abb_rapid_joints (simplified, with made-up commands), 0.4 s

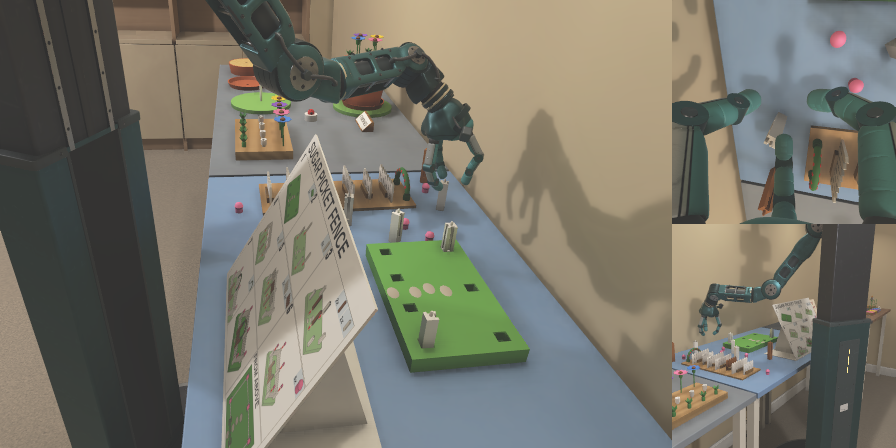R joints -55 29 63 -45 -65 -114, 457 378 112, 19 1 -98, -98 2 -19, 48, tips 0 -32 153, 28 16 153, -28 16 153. Torso joints 797. Base. Camera 504 -611 559, -24 83 -51, 95 30 5
MoveAbsJ [-55.0,28.9,63.4,-44.7,-65.1,-114.3], v10, fine, tool0;
g_MoveTo 48.2;
Set_thumb [0.0,-32.3,152.8];
Set_index [28.0,16.2,152.6];
Set_middle [-28.2,16.3,152.6];
Set_torso [797.2];
Set_base [0.0,0.0,0.0];

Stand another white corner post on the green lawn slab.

MoveAbsJ [-56.3,28.7,61.2,-35.8,-46.2,-133.4], v150, fine, tool0;
g_MoveTo 48.4;
Set_thumb [0.0,-32.5,152.9];
Set_index [27.7,15.6,152.5];
Set_middle [-27.7,16.2,152.5];
